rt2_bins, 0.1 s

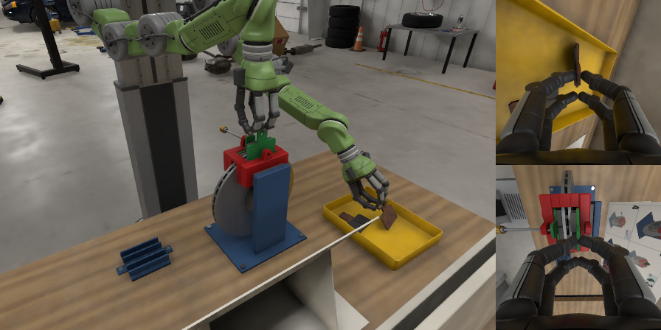R 669 -32 346, 0 0 -100, 100 0 0, 0, tips 18 -7 146, 18 7 146, -18 4 145, -18 -5 145. L 802 311 70, 65 19 -74, 71 20 67, 4, tips 18 10 147, 18 -10 146, -18 -8 146, -18 7 146. Base. Camera 1199 -417 640, -71 49 -51, 57 82 0

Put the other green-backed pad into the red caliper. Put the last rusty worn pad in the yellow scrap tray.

0 128 128 128 128 128 128 255 128 128 128 128 128 128 128 128 128 128 128 128 128 128 128 128 128 128 215 128 132 128 128 123 128 128 125 128 128 132 128 128 128 128
